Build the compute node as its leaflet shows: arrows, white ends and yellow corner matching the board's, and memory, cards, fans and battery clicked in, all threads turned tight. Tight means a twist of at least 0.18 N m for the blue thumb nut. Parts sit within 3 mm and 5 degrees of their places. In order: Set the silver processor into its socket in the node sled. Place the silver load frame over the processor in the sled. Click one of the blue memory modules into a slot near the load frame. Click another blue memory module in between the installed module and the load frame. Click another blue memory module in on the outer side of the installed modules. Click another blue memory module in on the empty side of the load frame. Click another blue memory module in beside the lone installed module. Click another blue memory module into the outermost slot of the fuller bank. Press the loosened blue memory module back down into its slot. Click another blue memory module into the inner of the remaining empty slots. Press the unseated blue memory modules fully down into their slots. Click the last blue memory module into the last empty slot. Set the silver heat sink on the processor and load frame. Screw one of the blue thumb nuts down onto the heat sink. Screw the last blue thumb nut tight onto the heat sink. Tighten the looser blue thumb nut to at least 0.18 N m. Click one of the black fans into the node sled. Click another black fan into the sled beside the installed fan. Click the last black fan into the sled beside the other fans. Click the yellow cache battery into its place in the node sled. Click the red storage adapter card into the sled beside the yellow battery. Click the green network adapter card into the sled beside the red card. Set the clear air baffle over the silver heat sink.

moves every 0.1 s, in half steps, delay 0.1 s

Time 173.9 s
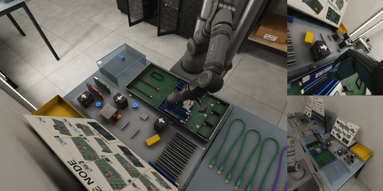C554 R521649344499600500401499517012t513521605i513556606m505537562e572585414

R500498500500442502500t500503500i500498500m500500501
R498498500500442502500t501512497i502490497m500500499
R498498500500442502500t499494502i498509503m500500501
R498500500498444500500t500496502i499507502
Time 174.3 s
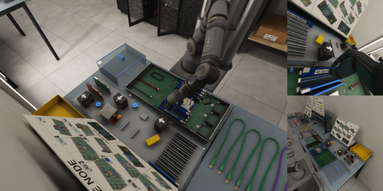C554 R521649344497600500402497481000t514531603i514545603m505537562e569582423

R498500500498444500500t499494502
R498500500498444500500
R498498498498446502500
R498498498498450502500
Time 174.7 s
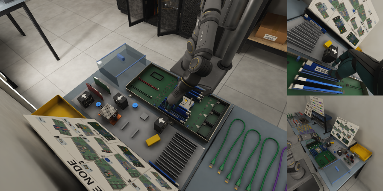C554 R521649344497600498414496448007t513525605i513553606m505537563e566580431

R496498500498456502500
R496502500500462500500
R496506498500468500500
R496512498500478500500
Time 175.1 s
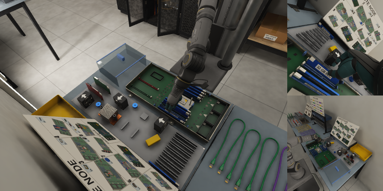C554 R521649343496600497431495428007t513525605i513553606m505537563e564579436

R498516498
R498518496
R496518496
hold
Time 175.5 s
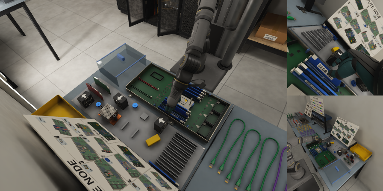C554 R521652343496600497437495423007t513525605i513553606m505537563e564579435

hold
hold
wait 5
R500508498
R500514498500500498500
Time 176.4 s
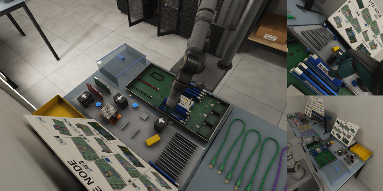C554 R520653343497600496437495423007t513525605i513553606m505537563e564579434

R500518498
R498516500
R498516502
R500512502
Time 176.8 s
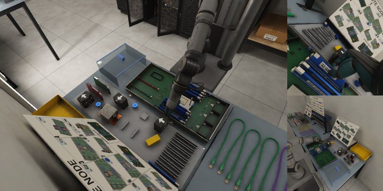C554 R520656343497600496437496423007t513525605i513553606m505537563e564579433

R502508504
R505502506
R505500507
R505498509
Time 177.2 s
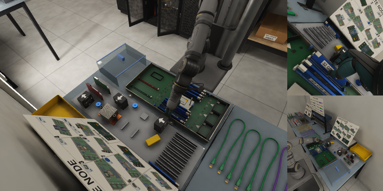C554 R521657343497600496437495423008t513525605i513554606m505537563e564579433

R505498509i500499499
R505496509i500497499
R505498507
hold
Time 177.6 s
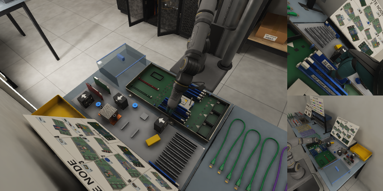C554 R522657345497600496437495423008t513525605i513554605m505537563e564579435

hold
hold
Rt500503500i500498500
Rt500505500i500496500
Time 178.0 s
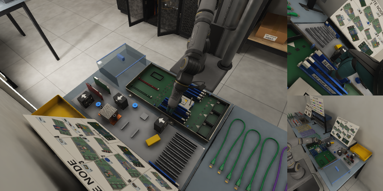C554 R522657345497600496437495423007t512525605i513553605m505537563e564579436

Rt500505500i500496500
Rt500505500i500495500
Rt500505500i500495500
Rt500505500i501495500
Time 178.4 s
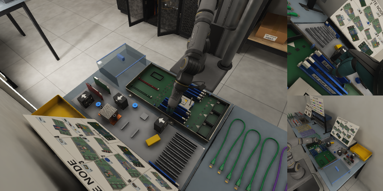C554 R522657345497600496437495423000t513531605i513549605m505537563e564579435

Rt500505500i501495500
Rt500503499i500497499m500500499
Rt501507497i501492497m500500498
Rt501508497i502491496m500500497
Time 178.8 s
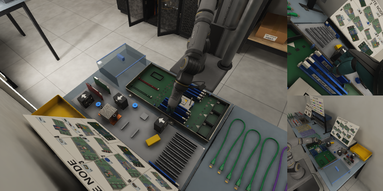C554 R522657345497600496437495423000t512533605i513546606m505537562e564579436

Ri501494497m500500497
Ri501495497m500500497
Ri501496497m500500497
hold
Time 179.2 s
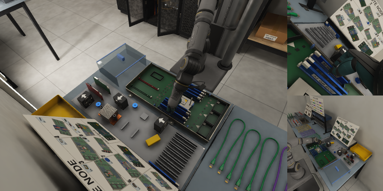C554 R522657345497600496437495423000t513531605i514544606m505537559e564579435

Rt501510496i501494497m500500497
hold
hold
Rt501506498m500500498
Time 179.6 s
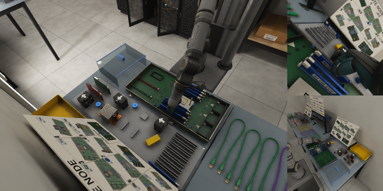C554 R522657345497600496437495423000t513534604i514547606m505537556e564579435

R498498500
R498492500
R498486500t501507498m500501498
R500482500
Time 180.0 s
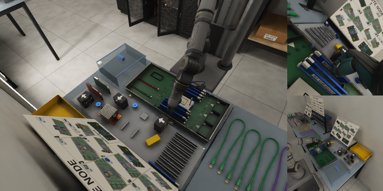C554 R522656345497600496437495423000t513533604i514546605m505537554e564579436

R500480500
R500478500500500502500
R502478502503502506500
R505480506507504511500
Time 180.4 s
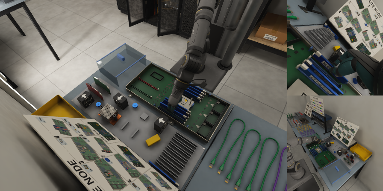C554 R523653345497600496437495423000t513533604i514546605m505538552e563579437

R507484507510506515500
R505488506508506513500
R502494502
hold
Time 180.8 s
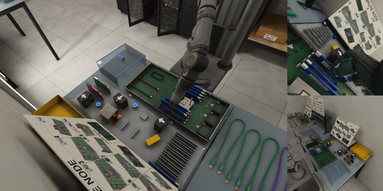C554 R523650346489599501435494425000t513533604i514546605m505538552e564579438

hold
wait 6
R498506500504500504500
R498514500507502505500
R498518500
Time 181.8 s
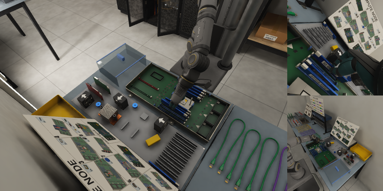C554 R524650346488599502434494425000t513533604i514546605m505538552e564579438

R500518500
R498512502502496500500
R500508500500494500500
R498504500500502500500
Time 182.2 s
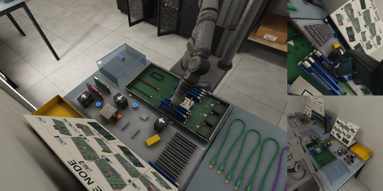C554 R524653346486599505434494425000t513533604i514546605m505538552e564579436

R498504500500510500500
R498504500500508500500
R500504500500500500500
R500504500500496500500
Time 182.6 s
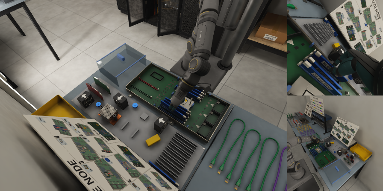C554 R523654346486599505432494427000t513533604i514546605m505538552e565579435

R500504500
R502504498
hold
R502502498498500498500
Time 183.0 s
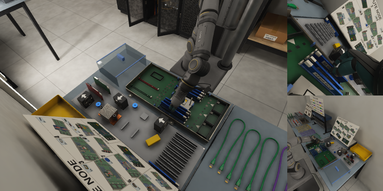C554 R524655346486599505433494426000t513533604i514546605m505538552e565579435

hold
R498502500
R498502500500500498500
hold
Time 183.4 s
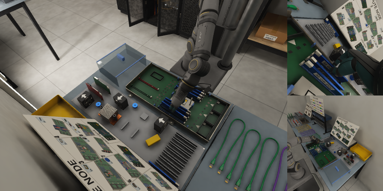C554 R524655346487599504433494426000t512533604i514546605m505538552e565579435

hold
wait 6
Rt501504499i500496499
R498502498t500501500i500499500
Rt500499500i500501500
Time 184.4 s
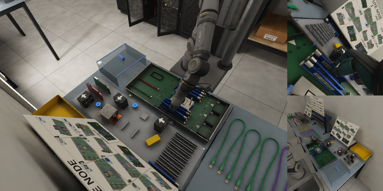C554 R524655346487599504433494426000t512533604i514546606m505538552e565579435

Rt500498500i500501500
Rt500498500i500502500
Rt501498500i500503500
hold
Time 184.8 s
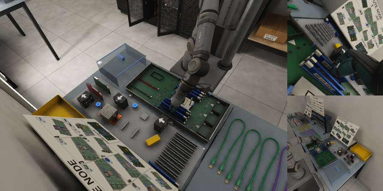C554 R524655346487599504433495426000t512531605i513548606m505538552e565579435

Rt500498500m500500501
Rm500500502
Rt500499500m500499506
Rm500497505
R498498498m500499506
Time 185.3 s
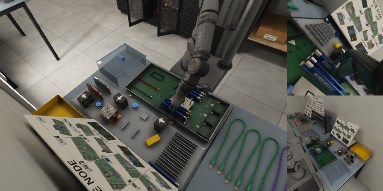C554 R524655346487599504433495426002t513529605i513550606m506537555e565579435

R498494498m500501503
R498486498m500501503
R498478500500498498500
R498472500498498496500m500500502
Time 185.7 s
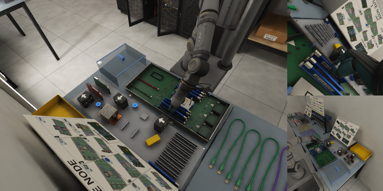C554 R524654346487599504433495426002t513529605i513550606m506537560e565579435

R500474502497496488500
R500480504496494480500
R500486504495492476500
R500492502
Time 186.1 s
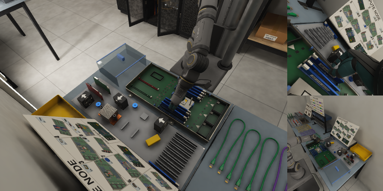C554 R524650346493600502435497424002t513529605i513550606m506537562e564579437

hold
hold
hold
R485498510t500503500i500496500
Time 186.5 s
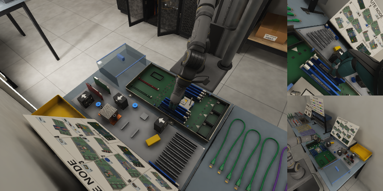C554 R525649346500600501437500423002t513529605i513550606m506537562e563579438

R474496519t500505500i500494500
R461496531t500505500i501493500
R457498533500500498500t500505500i501494499
R459502533t500503499i501495498
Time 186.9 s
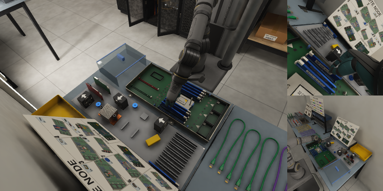C554 R520649349500600501437500423000t513533605i514545606m506537562e563579440

R465504526t500508497i501491497m500500499
R478510517t501505498i501494498m500500497
R487512508
R496512502t501504499m500500497
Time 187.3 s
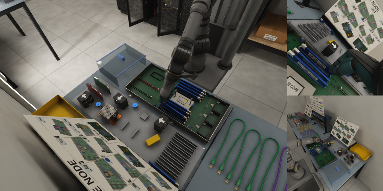C554 R515650354501600501437501423000t512534604i514542605m506537560e562579443

R500510502m500500498
R500514502500500500500t500504499i500499500
R498518500t501507498i501497499m500500501
R498524500m499500500
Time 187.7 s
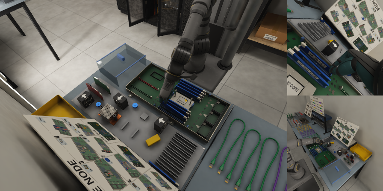C554 R515651354500600500437500423000t512532605i515540605m506537558e562579442

R500532500t501509497i501495498
R500536500t501515494i501490495m500500498
R502536502t502519493i502487494m501500497
R502526498t502520493
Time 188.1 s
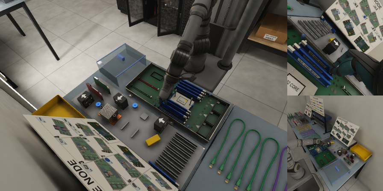C554 R514654354500600500436500423000t512531605i516537603m505537558e562579441

R504522500t503521493m500500498
R500510500m500500498
R500498500m500500498
R500484500
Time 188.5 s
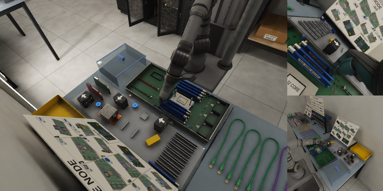C554 R515654354500600499437500423000t510531605i515537603m505537555e562579441

R498470500m500501498e492500517
R498472500t503504499i499504501m500501500
Rt504503500m500500504
Rt504506499i500499500m500499506
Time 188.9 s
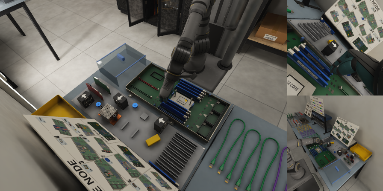C554 R515650354501600500437501423000t510534605i514541605m506538553e561579443

Rt504517494i503486494m500499503
Rt503518493i503485493m500500499
Rt503514495i502488495
Rt504515495i502488495m500500498
Rt504507497i501495498m500500498
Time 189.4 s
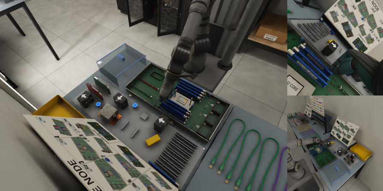C554 R515650354501600500437501423000t509536604i514541605m506537556e561579443

Rt504503499i501499500
Rt503501499m500500501
Rt503504499i501497499m500500502
Rt502502499i500498499m500500503
Rt501497499i499503500m500500504
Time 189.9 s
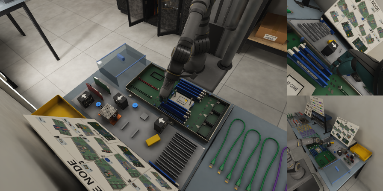C554 R515650354501600500437501423000t510535604i516543606m506537556e561579443

Rt502492500i499508501m500500505
Rt501492500i499509501m500500505
Rt501495500i499506500
hold
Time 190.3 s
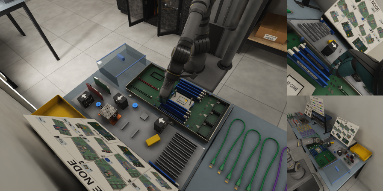C554 R515650354501600500437501423001t512529604i515549606m506537561e561579443

hold
Ri499500500
hold
R500500500t501501501i499499500
R508500497496500502500
R519502494493500507500
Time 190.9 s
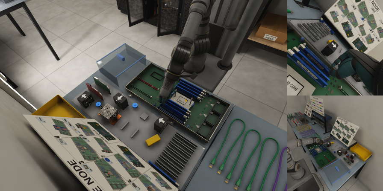C554 R515650354501600500437501423003t512528604i513551606m506537563e561579443

R529502489489500509500
R533504488487500510500
R533502488487500510500
R533504490487500510500
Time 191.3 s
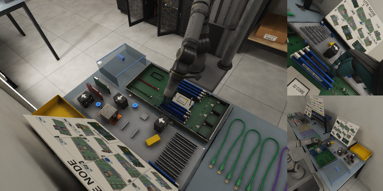C554 R519650352496600495437493423002t513529605i513550606m506537563e562579446

R533504490489500509500
R531506490489500509500
R521508492493500507500
R509512495
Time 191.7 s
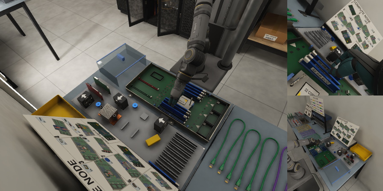C554 R525651350490599487437484424002t513529605i513550606m506537563e563579448

R502514498498500500500
R498512498
R496508496
R493504495
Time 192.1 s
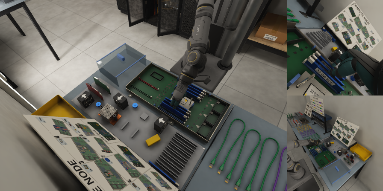C554 R526653349488598485438481424002t513529605i513550606m506537563e564579447

R491504493
R491504491
R491502493t500499500
R493496495
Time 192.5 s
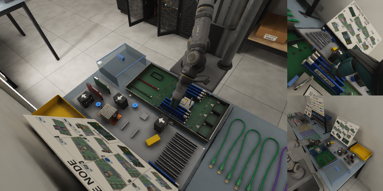C554 R526653349488598485438481424001t513530604i513550606m506537563e564579446

R496486498
R498476498
R498476500
hold
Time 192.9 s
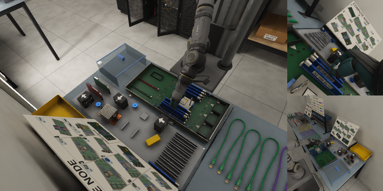C554 R525651348488598485438481424003t513528605i513550606m506537563e564579446

hold
hold
R493506493
R488512487
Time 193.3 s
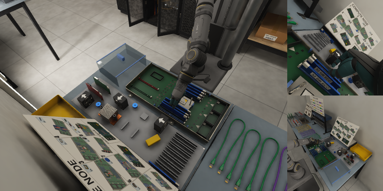C554 R525649348488598485438481424003t513528605i513550606m506537563e564579447

R488516487
R493516493
R496514498
R498514500
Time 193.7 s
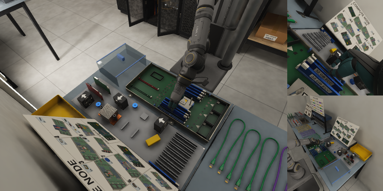C554 R523652346488598485438481424003t513528605i513550606m506537563e564579443

R496508498
R493504495
R493502493
R491502491
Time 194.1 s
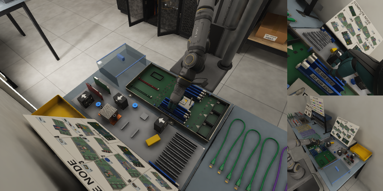C554 R523653346488598485438481424003t513528605i513550606m506537563e564579442

R493498493
R496492496
R498482498t500501500
R498474498
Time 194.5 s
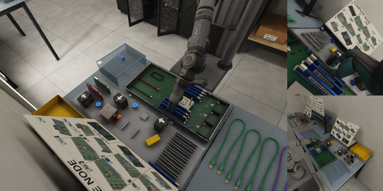C554 R522652345488598485438481424003t513528605i513550606m506537563e564579441

R498478500
hold
hold
hold
